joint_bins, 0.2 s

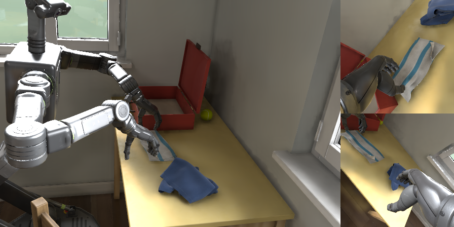R joints 89 89 -85 133 72 -56 29, 385 -306 162, -1 1 -100, 94 34 0, 81, tips 15 -1 124, 21 94 126, 4 95 125, -12 95 122, -27 94 107. L joints 76 36 -85 113 40 -72 65, 480 65 72, 0 0 -100, -95 30 0, 50, tips 15 -14 124, 21 -79 125, 4 -79 125, -13 -80 122, -28 -82 109. Torso joints 247. Base. Camera 225 -1330 818, 22 88 -43, 97 -21 8

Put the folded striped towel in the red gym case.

128 128 128 128 127 128 128 214 128 128 128 128 128 128 128 128 128 128 128 128 128 128 128 131 125 127 121 137 141 108 148 128 129 128 128 126 128 128 126 128 128 127 128 128 127 128 129 128 128 128
